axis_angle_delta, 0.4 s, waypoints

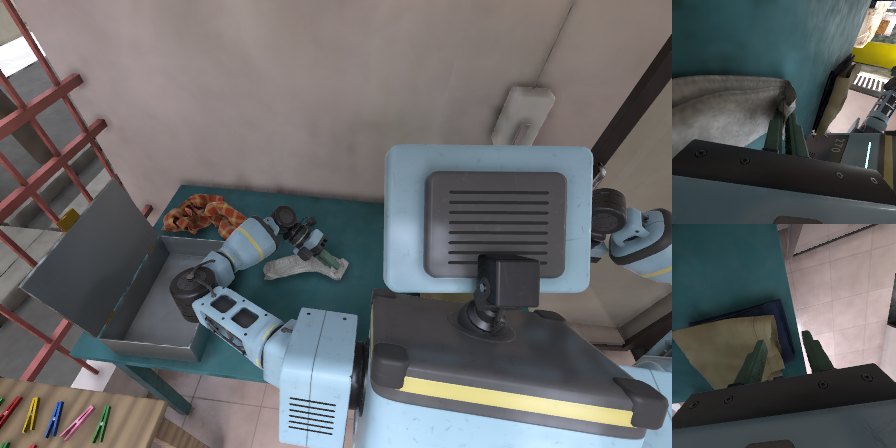R 428 -263 903, 0 0 -100, 2 -100 0, 49. L 467 275 752, -24 -79 -57, -17 -54 82, 6. Base. Camera -107 202 1569, 67 8 -74, 14 -99 2

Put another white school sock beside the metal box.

right position: 0.0 0.0 0.0; rotation: 1.00 0.07 0.02 0.7
left position: 0.3 1.0 -0.1; gripper: 0.7
base: -0.1 0.1 0.0
